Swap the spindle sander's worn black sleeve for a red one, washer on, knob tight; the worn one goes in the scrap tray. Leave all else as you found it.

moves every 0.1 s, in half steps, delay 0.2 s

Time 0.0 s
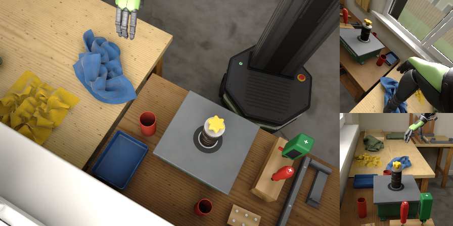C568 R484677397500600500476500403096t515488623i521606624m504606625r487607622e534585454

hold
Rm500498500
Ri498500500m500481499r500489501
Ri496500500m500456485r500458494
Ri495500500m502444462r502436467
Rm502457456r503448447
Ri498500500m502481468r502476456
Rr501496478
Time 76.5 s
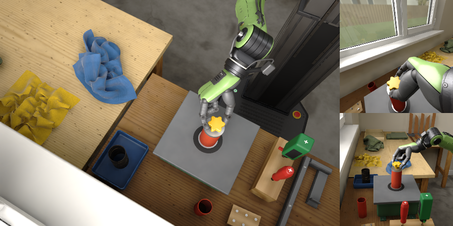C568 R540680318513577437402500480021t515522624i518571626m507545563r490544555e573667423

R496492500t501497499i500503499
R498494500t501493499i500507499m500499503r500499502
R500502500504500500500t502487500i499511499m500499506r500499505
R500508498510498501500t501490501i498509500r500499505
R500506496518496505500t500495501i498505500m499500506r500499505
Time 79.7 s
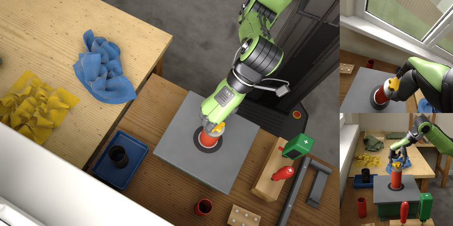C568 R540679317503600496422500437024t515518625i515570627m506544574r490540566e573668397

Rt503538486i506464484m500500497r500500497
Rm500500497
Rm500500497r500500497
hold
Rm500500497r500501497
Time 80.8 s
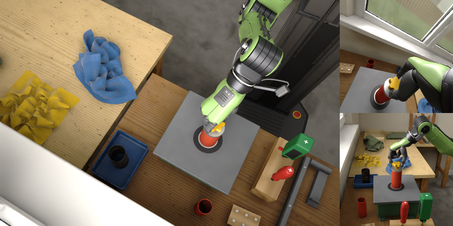C568 R540679317504600496422500437021t515521624i514570625m506544564r490542557e573668397

hold
hold
R500498502
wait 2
R500498502498504498500
R500498504494510496500
R500498504490516493500
R498498506485522491500
R498498506483526489500
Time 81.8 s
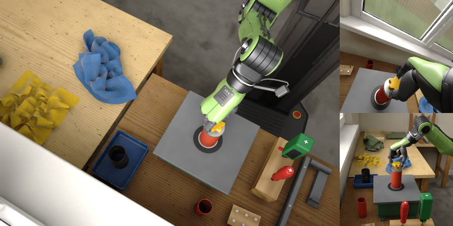C568 R540679317505600493419500441021t514521624i514570625m506545563r490542557e573668398

R498498508479528489500
R499498510477528489500
R497500510477526489500
R497500510475524491500t511536487i506463484r500501499
R497500512473522492500
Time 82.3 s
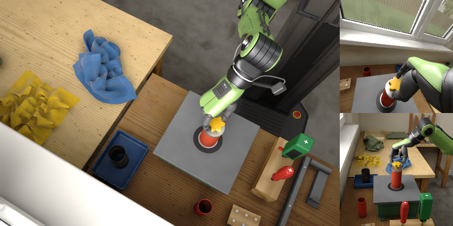C568 R540679317511596475408500460020t508522624i515570626m506545563r490542557e573668403

R497502512471520492500t514536487
R497502512469518492500
R497504512469516492500t516535488
R497504510469512492500
R496502508478508495500
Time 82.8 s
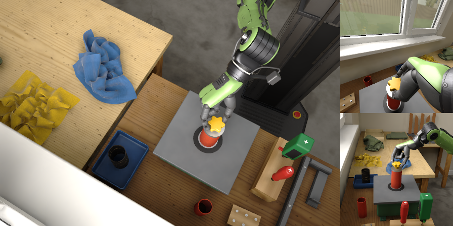C568 R540679318512586451403500476020t508523623i516571626m506545563r490543556e573668413

R496500506488504497500
R498500502494502498500
R498500502496502498500
R498500502496502498500
R498500502494502498500t511536486
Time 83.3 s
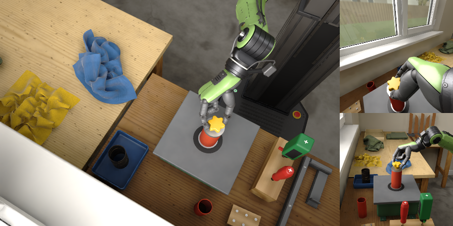C568 R540680318512578439402500480020t512522624i516570626m506545563r490543556e573667422

hold
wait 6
R498498502t506519495i502480494
R498496502t500499500i500499500
R498494500t500499500i500501500
R498492500t500498500i500503500
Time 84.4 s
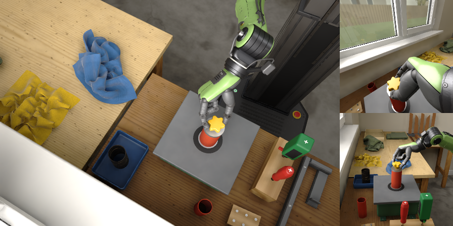C568 R540680318512577437402500480021t513522624i516570626m506545563r490543556e573667424

R500492502500502500500t500498500i500504500
R500494500t501494500i500507500m500499503r500499502
R500502498504500500500t502488500i500512500m500500506r500499505
R500508498510498501500t502491500m500500506r500499505
R502506496518496505500m500500506r500499505
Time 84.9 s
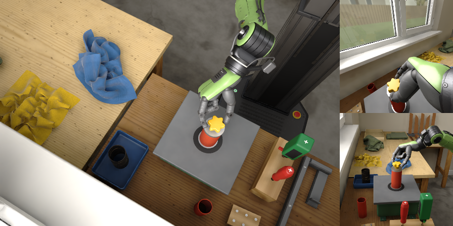C568 R540678319512577437402500481030t513516624i516577626m506544564r490543557e572666423

R502502496524494507500t501500500m500499505r500499505
R502498494528490506500m500499504r500499504
R502498494531486508500m500500503r500499503
R500496494531482510500i499500499r500499502
R500498494531480510500
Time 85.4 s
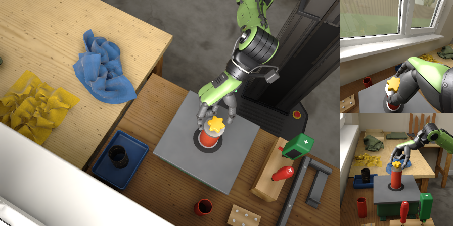C568 R540679318512588454403500476040t515509624i516585626m506543573r490541564e573668415

R502498494529478510500
R502498494525476511500
R502498494523474511500
R502498496521472511500
R502498496521470513500
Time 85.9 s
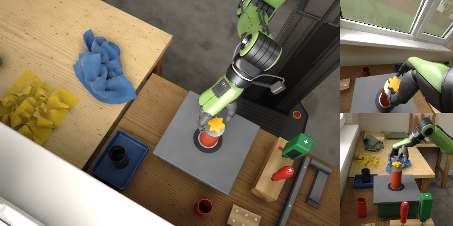C568 R540679318510597479410500457040t515509624i515585625m506544574r490540566e573668403

R502498496519470513500
R504500496517470513500
R504500496515470513500
R504500498515470513500
R504500498513470515500
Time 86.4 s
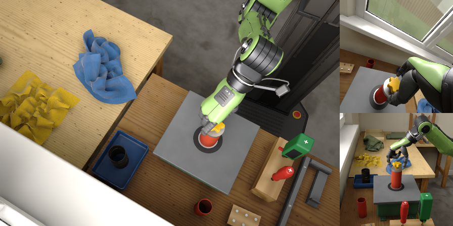C568 R540679317502600498424500434040t515509624i515585625m506544574r490540566e573668397

R504500498513468515500
R504500498511468515500
R504500498511470515500
R506500498509470515500
R506500500509468517500
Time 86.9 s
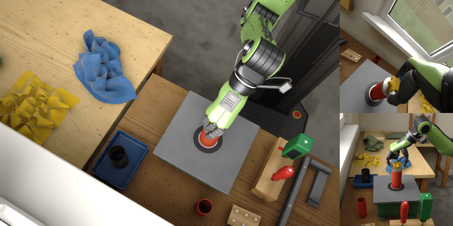C568 R540679317488599508446500416040t515509624i515585625m506544574r490540566e574668395

R506502500507468518500
R504502500507472518500
R504502500505476516500
R502500500503482512500
R502500500502488508500
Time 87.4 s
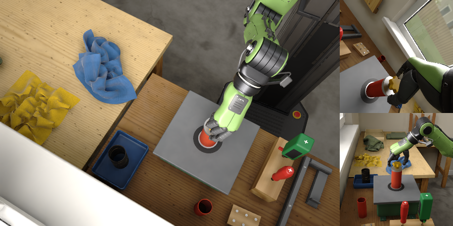C568 R540679317470595510470500405040t515509624i515585625m506544574r490540566e577669396

R502500500
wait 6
R502500500
hold
hold
hold
Rt500508500i500491500
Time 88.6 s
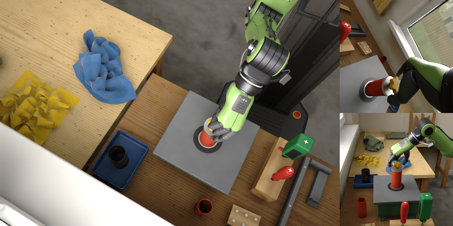C568 R541679317465593508477500403040t515509624i515585625m506544574r490540566e578670398

Rt500512500i500487500
Rt500511500i500487500
Rt500510500i500489500
Rt500508500i500489500
Rt500503499i501494499
Rt502517496i503482495m500500497r500500498
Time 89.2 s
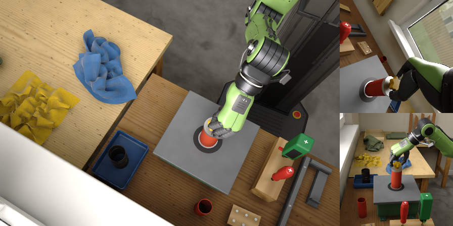C568 R541679317465593508477500403023t515520625i514572625m506544574r490540566e578670398

Rt503530490i505470488r500500497
Rt503534488i505467487m500500497
Rt503536487i506465486m500500497r500500497
Rm500500497r500500497
Ri503464485m500500497
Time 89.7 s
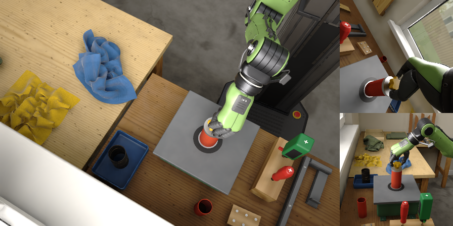C568 R541679317465593508477500403020t516522624i517570625m506544571r490540563e578670397

Rm500500497r500500497
hold
Rm500500497r500501497
hold
Rm500500497r500501498
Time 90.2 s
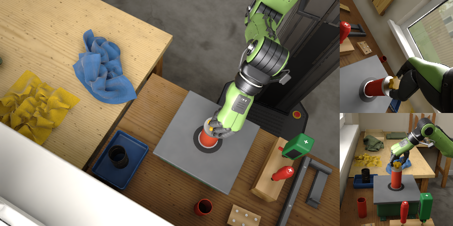C568 R541679317465593508477500403020t515522624i516570625m506544566r490541559e578670398

hold
hold
Rt504535487m500501499r500501499
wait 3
R502500498500504496500
R502500498498512492500
R500500498495520486500
R498498498495528482500
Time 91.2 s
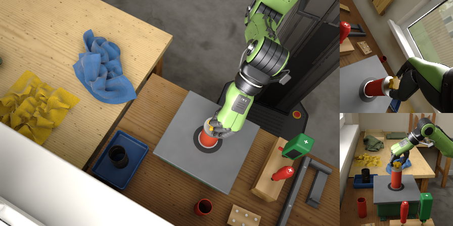C568 R541679317466594509476500403021t516522624i516570625m506545563r490542556e578670397

R496498500493532480500
R496498500493532482500
R496498502491532483500t511536487r500501500
R494498502491534483500
R494498504491534483500t515536487i503466486
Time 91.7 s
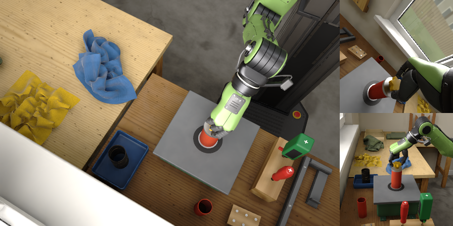C568 R541679317482598509455500411020t509522624i517569625m506545563r490542556e576669396

R494498504491532485500
R494498504491526488500t520536487
R500500502500498502500
Rt525537486
hold
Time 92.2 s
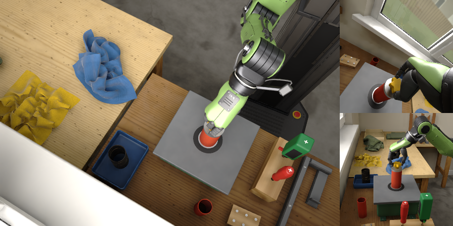C568 R541679316497600502433499426019t503523623i518568625m506545563r490543556e574668396

hold
Rt525537485
R500500500t515533489i504470489
R504498496t501514497i503486497
R506496494t489499500i502499500
